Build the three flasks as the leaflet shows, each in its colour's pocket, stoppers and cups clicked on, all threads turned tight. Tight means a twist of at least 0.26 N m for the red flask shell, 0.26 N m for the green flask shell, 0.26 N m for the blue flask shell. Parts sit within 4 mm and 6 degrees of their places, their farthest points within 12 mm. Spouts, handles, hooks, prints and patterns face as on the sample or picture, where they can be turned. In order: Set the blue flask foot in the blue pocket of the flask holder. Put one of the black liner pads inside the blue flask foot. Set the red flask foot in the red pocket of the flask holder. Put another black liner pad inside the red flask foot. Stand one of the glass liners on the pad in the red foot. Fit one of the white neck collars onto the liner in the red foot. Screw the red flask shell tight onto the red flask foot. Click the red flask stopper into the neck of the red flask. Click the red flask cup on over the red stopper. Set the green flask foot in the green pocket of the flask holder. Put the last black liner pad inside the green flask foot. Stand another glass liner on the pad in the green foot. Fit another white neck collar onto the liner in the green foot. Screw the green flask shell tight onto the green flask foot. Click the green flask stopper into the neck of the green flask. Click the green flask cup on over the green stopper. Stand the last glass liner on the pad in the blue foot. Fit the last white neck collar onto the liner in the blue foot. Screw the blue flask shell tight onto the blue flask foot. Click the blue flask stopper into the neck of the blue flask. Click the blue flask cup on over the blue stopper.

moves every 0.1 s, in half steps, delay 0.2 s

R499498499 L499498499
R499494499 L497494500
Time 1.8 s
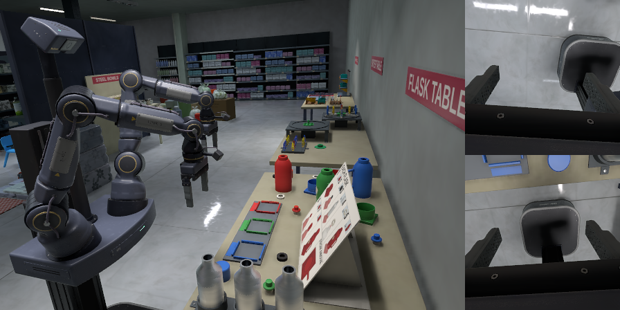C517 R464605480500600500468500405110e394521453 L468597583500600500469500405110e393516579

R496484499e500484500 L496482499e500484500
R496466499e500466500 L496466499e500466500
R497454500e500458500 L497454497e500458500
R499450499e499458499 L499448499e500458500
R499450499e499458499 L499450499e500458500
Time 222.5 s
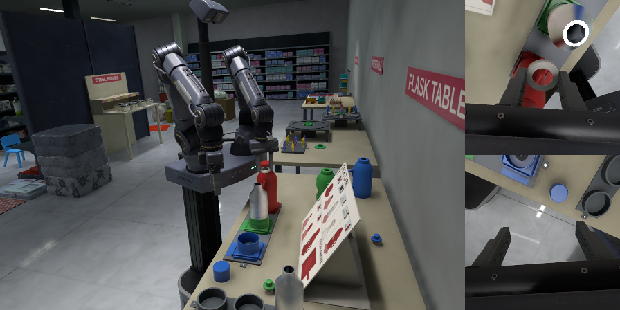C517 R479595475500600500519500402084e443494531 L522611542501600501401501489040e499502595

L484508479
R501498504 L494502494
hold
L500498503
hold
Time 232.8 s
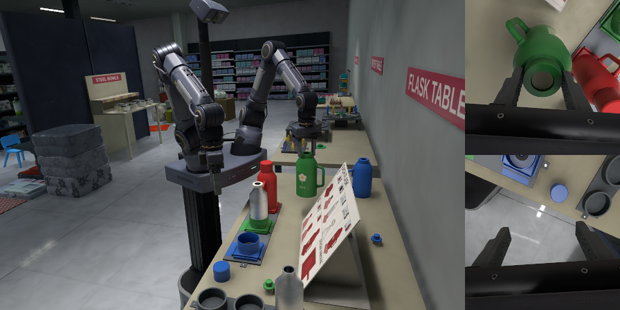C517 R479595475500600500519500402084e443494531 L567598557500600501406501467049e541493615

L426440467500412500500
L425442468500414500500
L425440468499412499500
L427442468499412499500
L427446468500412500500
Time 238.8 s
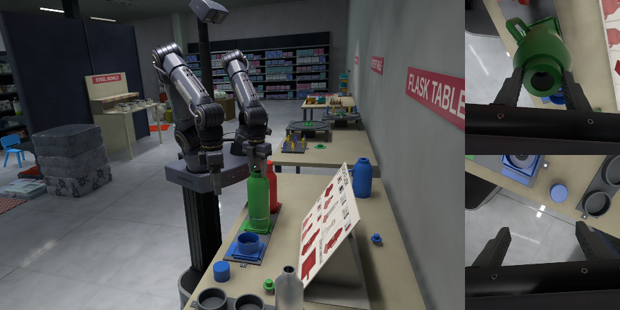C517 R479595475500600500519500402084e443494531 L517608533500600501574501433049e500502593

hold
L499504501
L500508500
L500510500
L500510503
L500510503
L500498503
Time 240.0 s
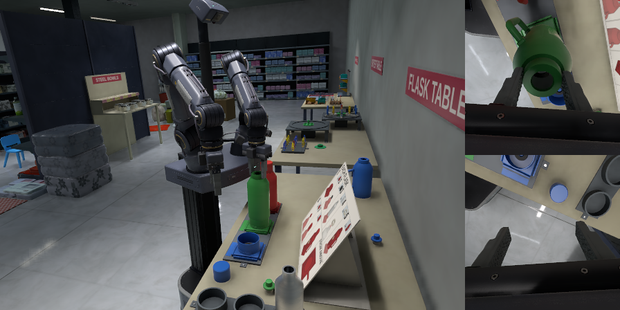C517 R479595475500600500519500402084e443494531 L517610533500600500574501433049e500503592

L500500503
hold
L500502503
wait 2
L500496503
L500492503
L500490503
L500490503
hold
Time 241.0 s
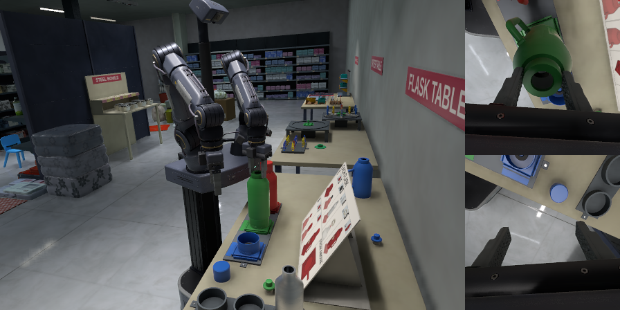C517 R479595475500600500519500402084e443494531 L517609533500600501574501433049e500503593

hold
hold
L499500504
L499506504
L497510503
L500510503
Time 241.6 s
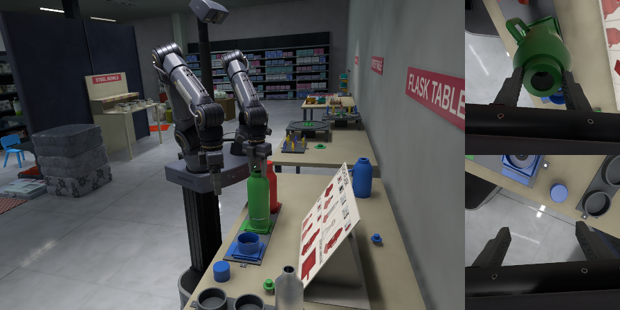C517 R479595475500600500519500402084e443494531 L517609533500600500574501433049e500503593

L500508503
L500514503
L500498503
hold
hold
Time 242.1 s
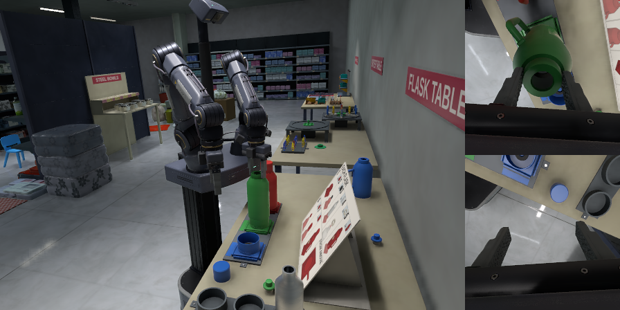C517 R479595475500600500519500402084e444494530 L517610533500600500574500433049e500503592

hold
hold
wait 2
L500496503
L501494501
L501494501
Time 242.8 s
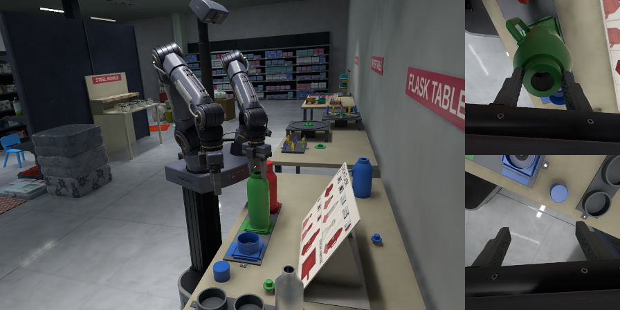C517 R479595475500600500519500402084e443494531 L517610533500600500574501433049e500503592

hold
L500500503
L500502503
L500506503
L500510503
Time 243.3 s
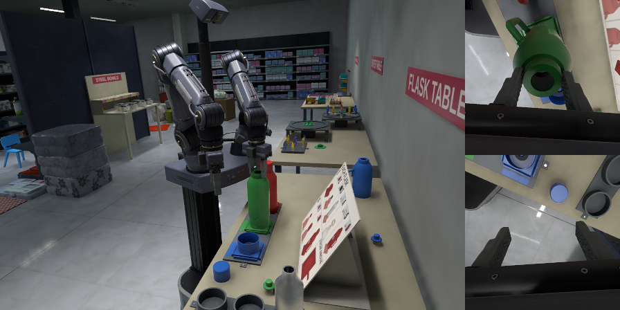C517 R479595475500600500519500402084e443494531 L517609533500600500574501433049e500503592

L500512503
L500498503
L499498501
hold
hold
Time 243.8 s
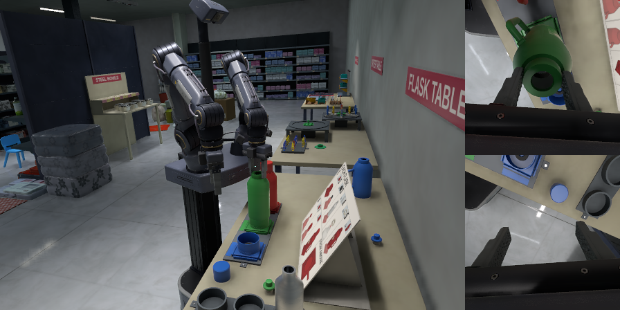C517 R479596475500600500519500402084e444494530 L517610533500600500574501433049e500503592

hold
hold
L500500503
L500502503
hold
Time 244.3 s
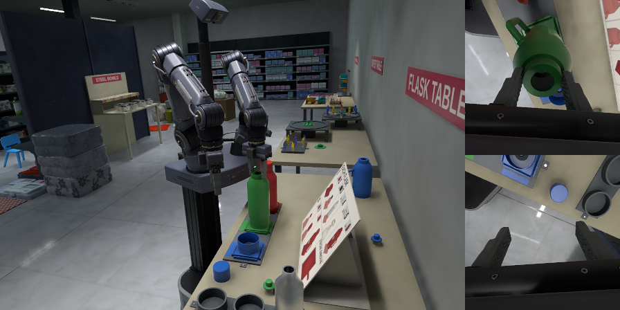C517 R479595475500600500519500402084e443494531 L517610533500600500574501433049e500503592

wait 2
L500500503
L500502503
L500504503
L500506503
L500508503
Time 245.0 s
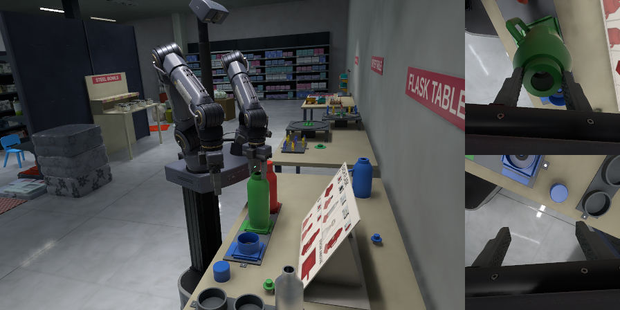C517 R479595475500600500519500402084e443494531 L517611533500600500574501433049e500503591

L500508503
L500510503
L500510503
L500510503
L500508503
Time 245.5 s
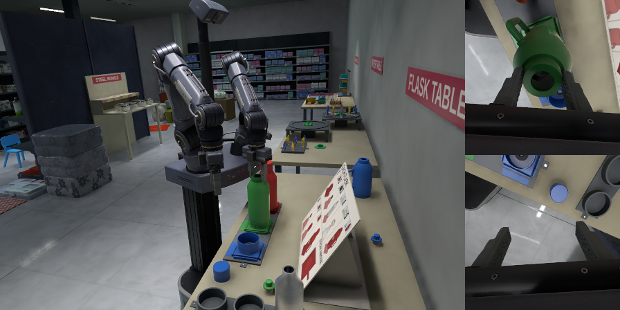C517 R479595475500600500519500402084e443494531 L517614533500600500574501433049e500505590

L500510503
L499510504
L499510504
L500508503
L500508503
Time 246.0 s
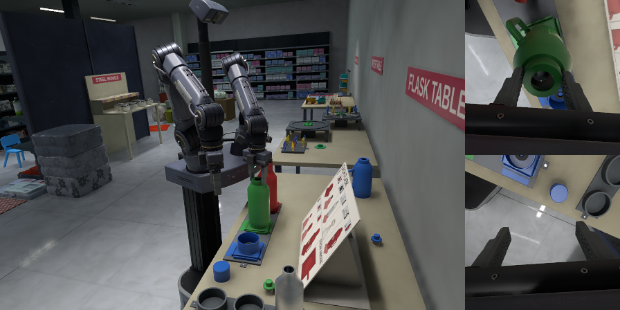C517 R479595475500600500519500402084e443494531 L517617533500600500574501433049e500506588

hold
hold
hold
L501502501500526500500
L500502503500554500500
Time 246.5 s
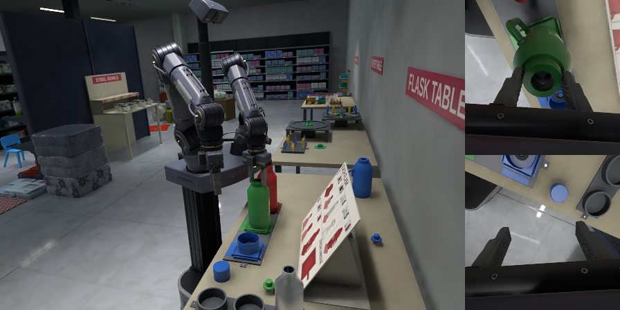C517 R479595475500600500519500402084e443494531 L517618533500600500574500433049e500506588

L500502503499580501500
L500500503500602503500
L500500503501612501500
L499500504501610501500
L499500504501608501500
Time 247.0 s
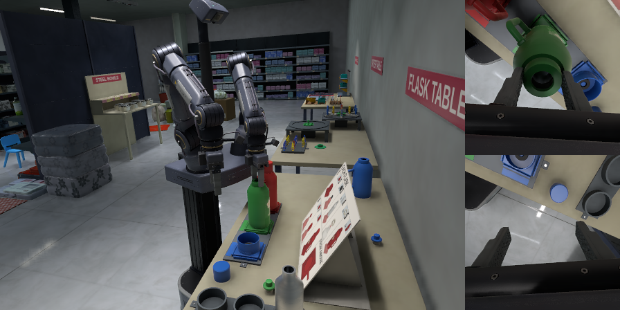C517 R479595475500600500519500402084e443494531 L517618533500600500515500401049e510504588

L499498504503610503500
L499498504503608503500
L499498504501610501500
L500498506501610501500
L500498506503608500500
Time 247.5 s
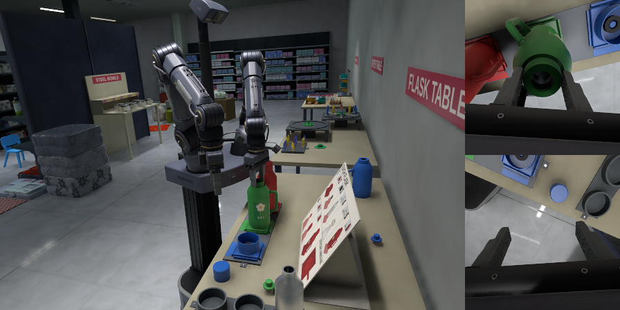C517 R479595475500600500519500402084e443494531 L517618533500600500423500436049e523503588

L499498504503610500500
L500498503503610500500
L501498504503606500500
L501498504503610500500
L501498504503610500500
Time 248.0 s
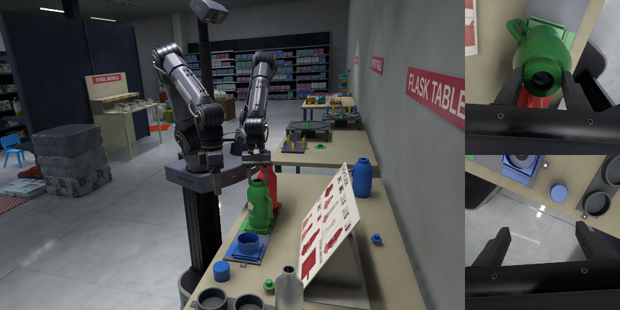C517 R479595475500600500519500402084e443494531 L517618533500600500406500533049e535506587

L500498503503608500500
L500498503501610501500
L499498504501608501500
L499498504500608500500
L499498504500610500500
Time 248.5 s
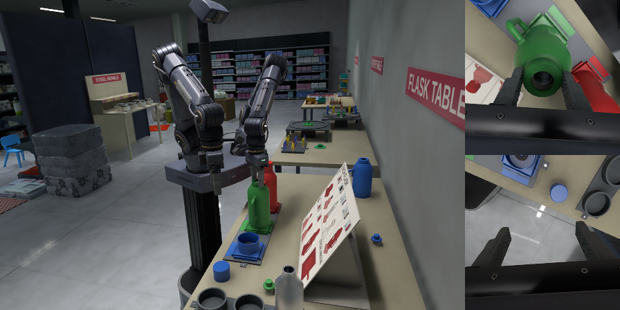C517 R479595475500600500519500402084e443494531 L517619533500600500481500598049e547510586

L500498503501608501500
L500498503501608501500
L500498503500610500500
L500498503500606500500
L500498503500590500500
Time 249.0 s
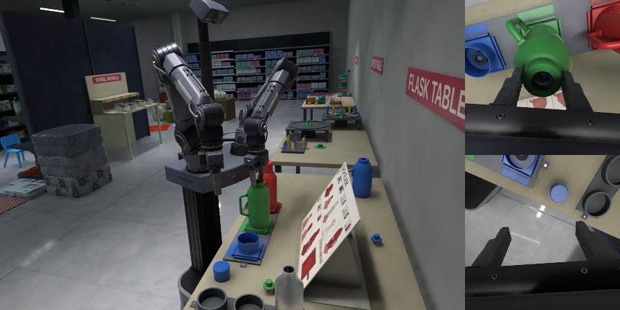C517 R479595475500600500519500402084e443494531 L517619533500600500574500567049e556517585

L500498503500566500500
L500498503500536500500
L500498503500512500500
L500498503500502500500
hold
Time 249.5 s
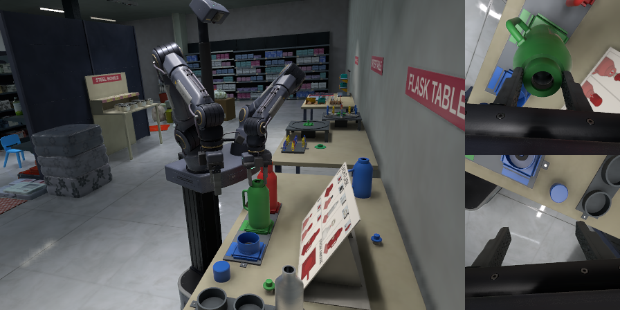C517 R479595475500600500519500402084e443494531 L517619533500600500599500512049e560520584

L500498503500500500513
hold
hold
hold
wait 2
L500498503500496500500
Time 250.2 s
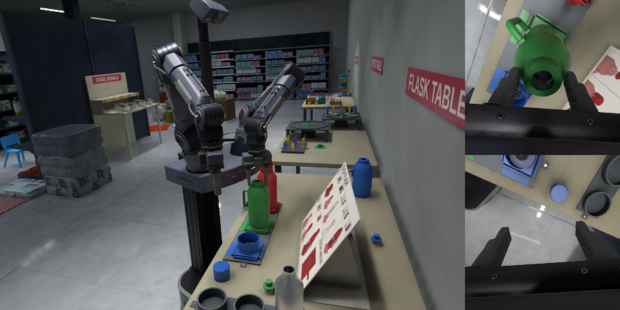C517 R479595475500600500519500402084e443494531 L517619533500600500599500512062e560520584

L500498503500470500500
L500498503500440500500
L499498504500416500500
L500498503499398499500
L500498503499392499500
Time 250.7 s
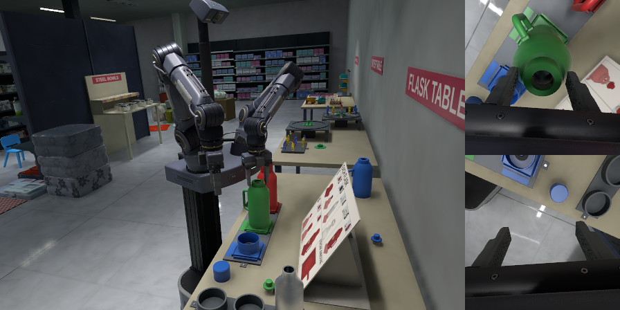C517 R479595475500600500519500402084e443494531 L517619533500600500591500541062e557517585

L500498503500390500500
L500498503500388500500
L500498503500392500500
L500498503500392500500
L500498503500392500500
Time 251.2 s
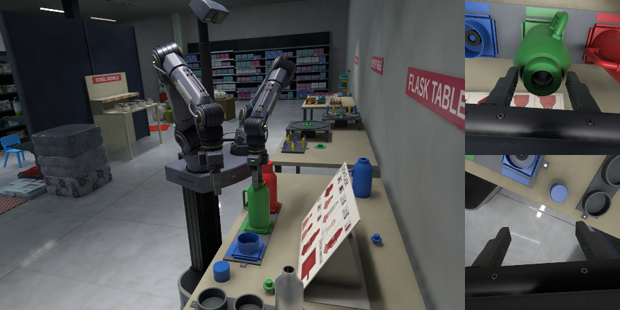C517 R479595475500600500519500402084e443494531 L517619533500600500512500599062e548511586

L497500503500390500500
L500500503501390499500
L500498503501390499500
L500498503499390499500
L500498503499390499500
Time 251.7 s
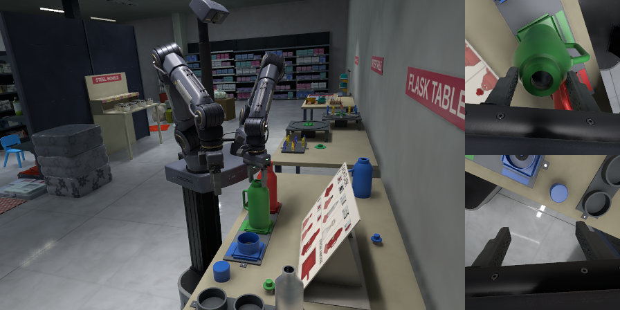C517 R479595475500600500519500402084e443494531 L517619533500600501421499562062e537507586

L500498503500390500500
L499500501500390500500
L500500503500390500500
L500498503500390500500
L500498503499390499500
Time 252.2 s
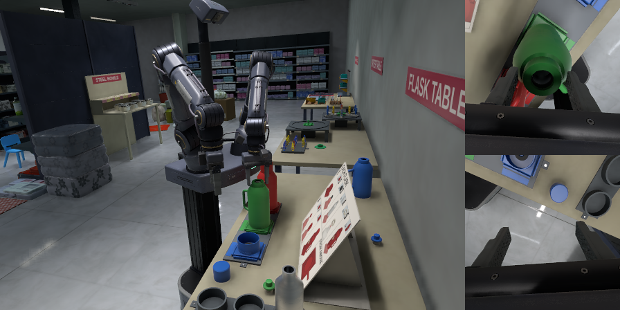C517 R479595475500600500519500402084e443494531 L517619533500600501407500464062e525504587

L500500503500390497500
L499500504500392500500
L500498503500392500500
L500498503500392500500
L500500503500392500500
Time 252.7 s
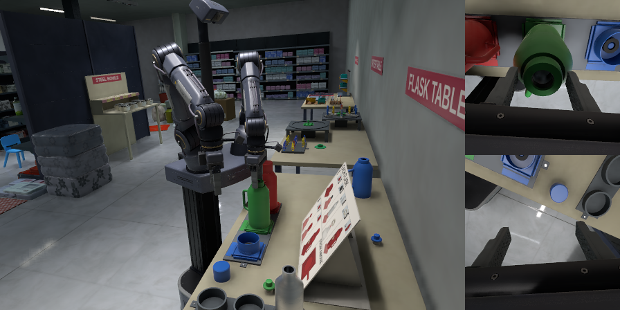C517 R479595475500600500519500402084e443494531 L517619533499600500485500401062e512504588

L500500503499396499500
L500498503499406499500
L499498504500424500500
L500498503500458500500
hold
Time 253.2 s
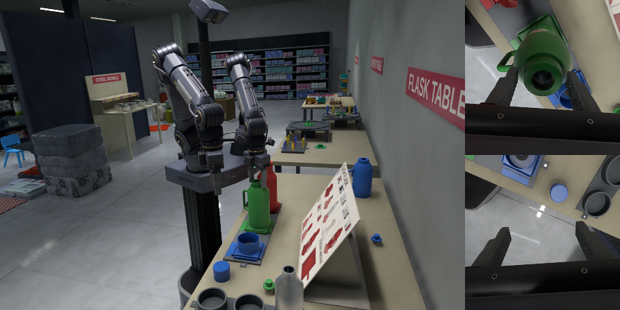C517 R479595475500600500519500402084e443494531 L517618533500600499571500430062e501506588

L500500503500498500500
hold
hold
L500498503500502500483
hold
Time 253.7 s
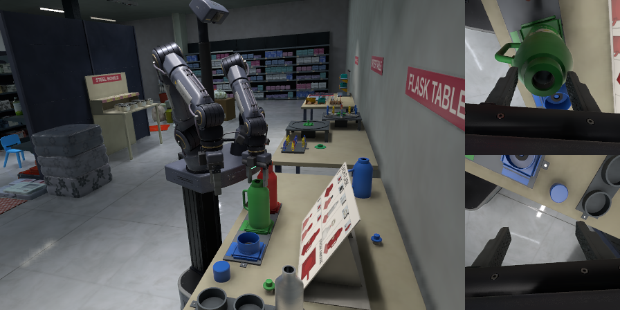C517 R479595475500600500519500402084e443494531 L517619533500600500579500439062e500506588

hold
hold
L500500503500500500493
hold
L500498503500504500500
L500500503500528500504
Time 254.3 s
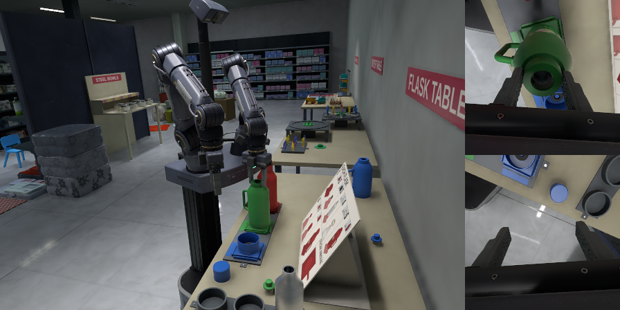C517 R479595475500600500519500402084e443494531 L517619533499600500579500439049e500506588

L500500503500556500500
L500500503500582500500
L500500503500598500500
L500500503500608500500
L499500504499608501500
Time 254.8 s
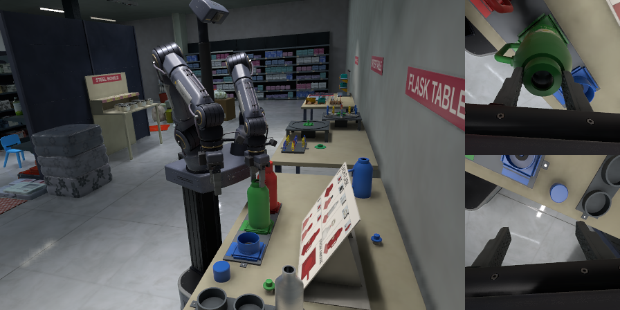C517 R479595475500600500519500402084e443494531 L517619533500600500532500405049e507505587

L499500504500608503500
L500500503500608503500
L499500504500608503500
L499500504500610503500
L499500504501610501500
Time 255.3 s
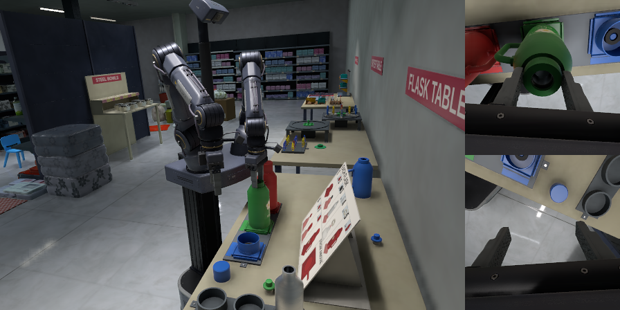C517 R479595475500600500519500402084e443494531 L517619533500600500435500424049e520504587

L499500504501608501500
L500500503501608501500
L500500503501610501500
L500498503501608501500
L499498504501606501500
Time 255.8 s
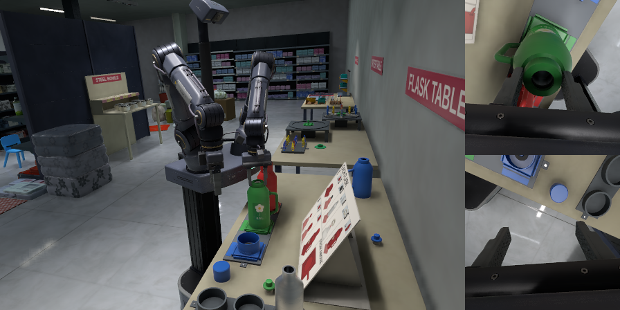C517 R479595475500600500519500402084e443494531 L517619533501600500402501518049e533505587

L499498504501608501500e538514495
L499498504501608501500
L499498504501608501500
L500498503501608501500
L500498503501610501500
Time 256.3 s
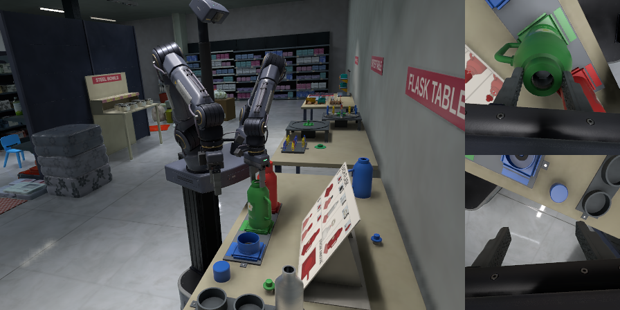C517 R479595475500600500519500402084e443494531 L517619533501600499464501593049e543509586

L500498503503608500500
L500498503503610500500
L501498504503610500500
L500498506501610501500
L500498506500608500500
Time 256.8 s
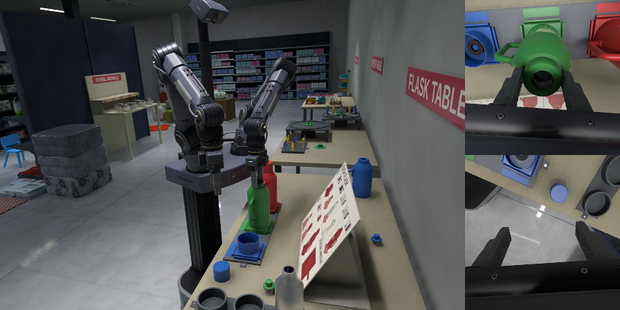C517 R479595475500600500519500402084e443494531 L517619533500600499561500579049e554515585

L500498503501592499500
L500498503501572499500
L500498503501542499500
hold
hold
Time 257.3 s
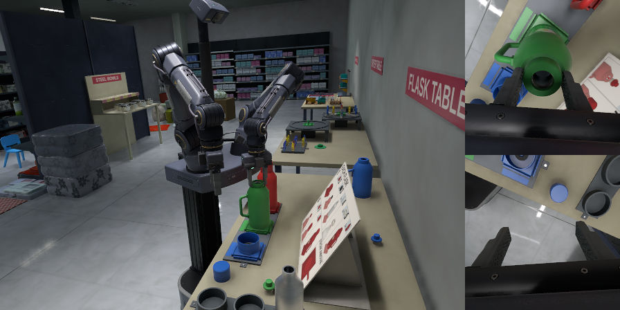C517 R479595475500600500519500402084e443494531 L517619533500600499599500516049e560520584

L500498503500500500513
hold
hold
hold
L500498503501496499500
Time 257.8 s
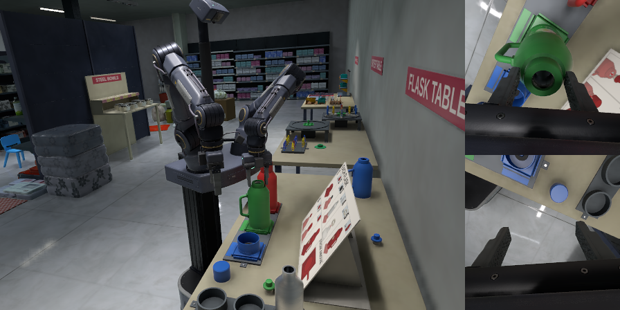C517 R479595475500600500519500402084e443494531 L517619533500600499599500516062e560520584

L500500503501474499500
L500500503500448500500
L500498503500422500500
L500498503500402500500
L500498503499394499500
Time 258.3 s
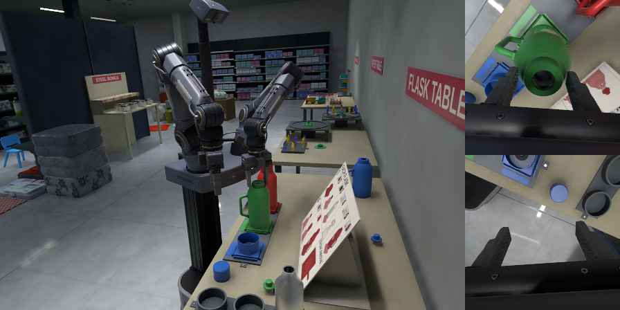C517 R479595475500600500519500402084e443494531 L517619533500600500586500550062e557518584

L500498503499392499500
L500498503500392500500
L500498503500392500500
L500500503500390500500
L500500503500390500500
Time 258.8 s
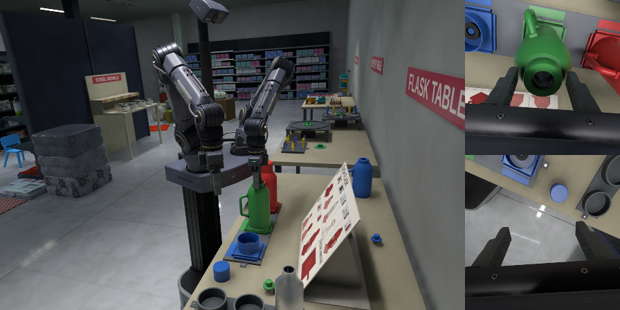C517 R479595475500600500519500402084e443494531 L517619533500600500503500600062e548511585

L500498503500390500500
L500498503500392500500
L499498504501392499500
L499498504501392499500
L500498503499392499500
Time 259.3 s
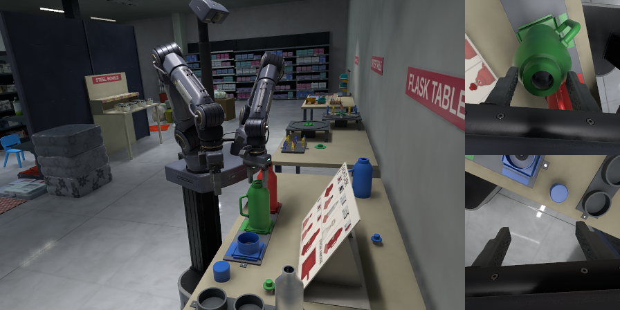C517 R479595475500600500519500402084e443494531 L517619533500600501415499553062e537507586

L500500503499390499500
L500500503500390500500
L500500503500390500500
L500498503500392500500
L500498503500392500500
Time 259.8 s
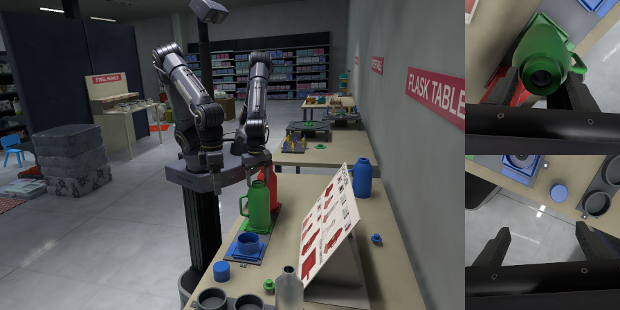C517 R479595475500600500519500402084e443494531 L517619533500600500411500454062e525504587

L500500503499392499500
L500500503500392497500
L500498503500390500500
L500498503500392500500
L500500503500392500500
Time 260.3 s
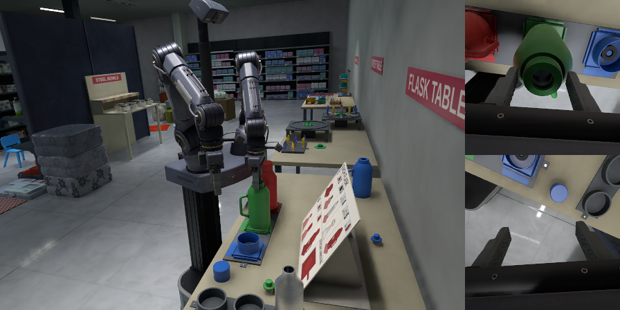C517 R479595475500600500519500402084e443494531 L517619533500600500495500400062e512504587

L500498503499396499500
L500498503499414499500
L500498503500434500500
L500500503500462500500
hold
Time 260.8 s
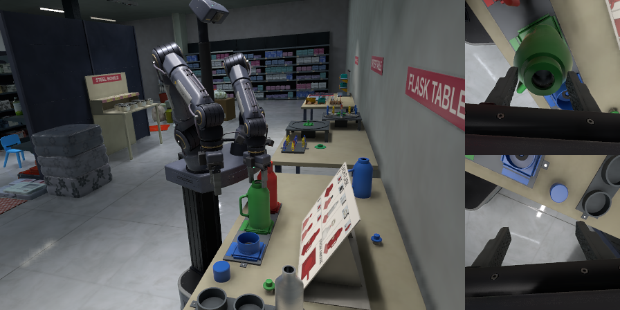C517 R479595475500600500519500402084e443494531 L517619533500600500572500431062e501506587

hold
hold
L500498503500502500480
hold
hold
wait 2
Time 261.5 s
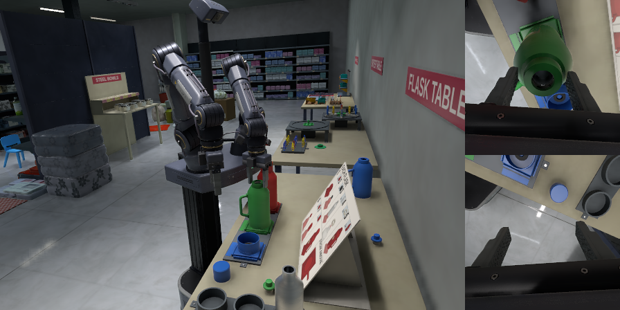C517 R479595475500600500519500402084e443494531 L517619533500600500576500435062e500506587

hold
hold
hold
L499498504500510500490
L499500504500528500500
L500500503500556500500
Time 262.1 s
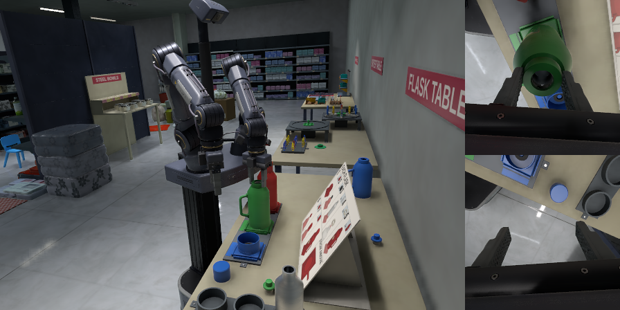C517 R479595475500600500519500402084e443494531 L517619533500600500574500433049e501506587

L501500504501586501500
L501500504501604501500
L499500504500608500500
L499500504501608501500
L500500503501608501500
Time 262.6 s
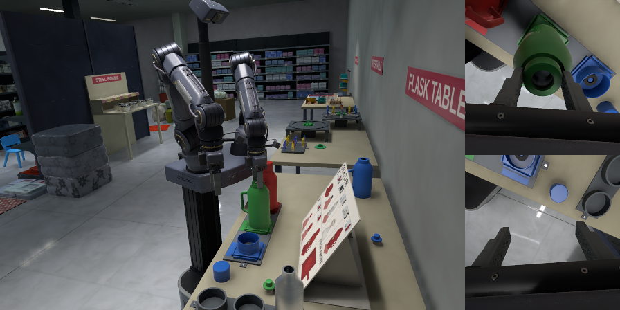C517 R479595475500600500519500402084e443494531 L517620533500600500504500400049e511504587

L500500503501608501500
L499500504501612501500
L499500504501610501500
L499500504501610501500
L500500503503610503500
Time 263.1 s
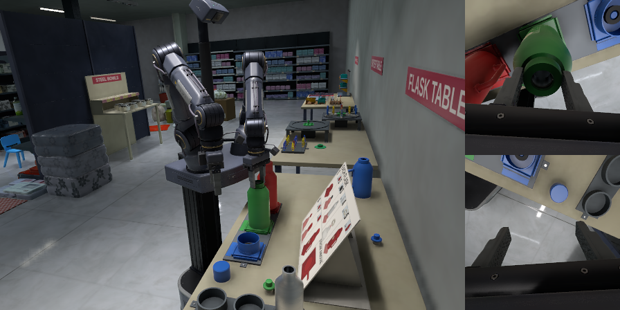C517 R479595475500600500519500402084e443494531 L517620533501600499416500446049e524504587

L500500503503608503500
L499498504501608501500
L499498504501608501500
L500500503501608501500
L500500503501608501500
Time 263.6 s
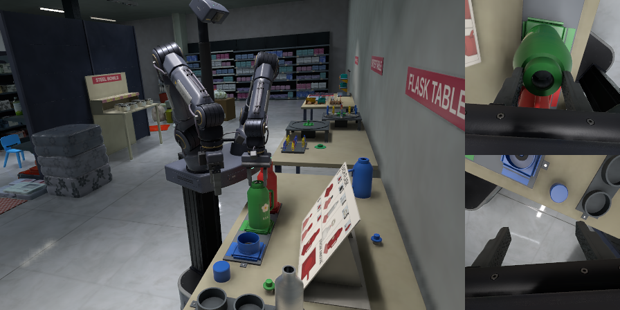C517 R479595475500600500519500402084e443494531 L517620533501600500410501545049e536507586

L499498504501608501500
L499498504501610501500
L499498504501608501500
L500498503501608501500
L500498503501608501500
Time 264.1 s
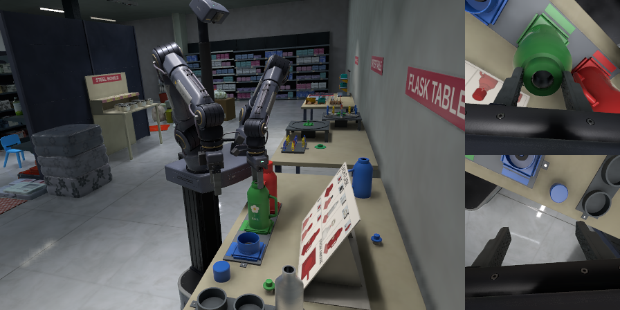C517 R479595475500600500519500402084e443494531 L517620533500600500492501600049e547511585

L500498503501610501500
L499498504500600500500
L499498504500578500500
L500498503500558500500
L500498503500540500500
